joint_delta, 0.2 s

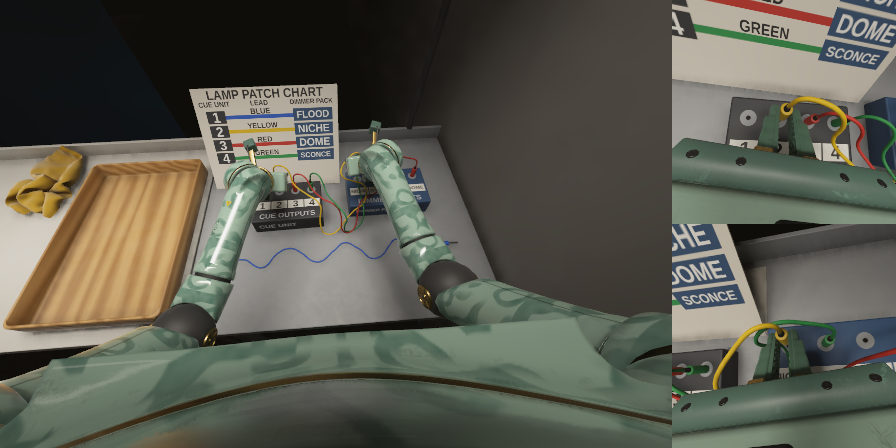R joints 30 -7 -11 70 11 -65 24, 623 -115 127, 66 8 -74, 12 -99 1, 12. L joints 23 -1 -16 82 16 -70 31, 586 135 126, 67 -7 -74, -11 -99 0, 12. Torso joints 455. Base. Head -4 59. Camera 100 -5 676, 51 -4 -86, -7 -100 0

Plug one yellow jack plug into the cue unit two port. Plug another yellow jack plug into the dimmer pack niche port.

R496504500494506516496488 L498504497489497524497488
